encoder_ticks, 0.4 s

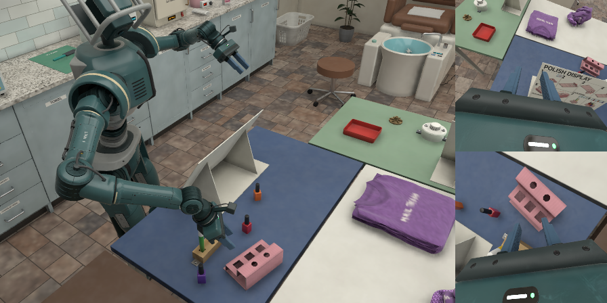R joints 28 82 -50 98 -100 40 4, 463 -449 936, 48 14 -87, 20 -98 -5, 42. L joints 51 66 -33 132 -116 69 32, 474 216 1194, 71 -34 -61, -43 -90 0, 40. Torso joints 495. Base. Camera 535 -1245 1841, -7 81 -59, 100 8 -2
2362,2980,1484,3165,915,2503,2091,42,2623,2802,1668,3547,731,2837,2408,40,495,0,0,2048

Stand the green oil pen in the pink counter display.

2348,3064,1485,3416,676,2693,2722,42,2623,2803,1668,3548,731,2837,2408,40,495,0,0,2048
